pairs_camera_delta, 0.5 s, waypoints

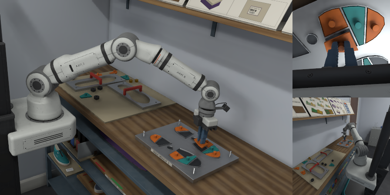R 232 177 1378, -9 91 41, 39 41 -82, 11. Base. Camera 763, 9 -91 -41

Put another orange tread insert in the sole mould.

position x=-2 y=+20 z=+9 grip=-11 | base forward=+0 left=+0 turn_left=+0.0
